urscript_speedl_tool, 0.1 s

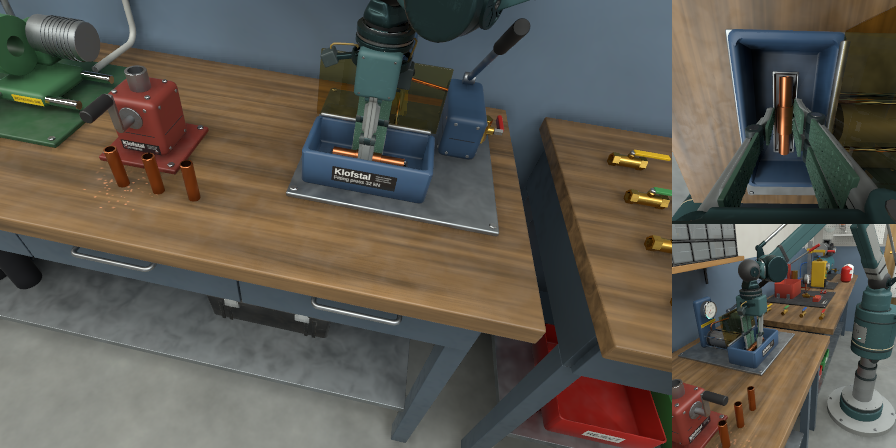R 94 461 636, 0 100 0, 19 0 98, 32. Camera 528, 5 72 69, 100 -7 0

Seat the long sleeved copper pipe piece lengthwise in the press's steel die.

speedl(in_tool([0.000, 0.000, 0.000, 0.00, 0.00, 0.00]), a=5)
rq_move(205)
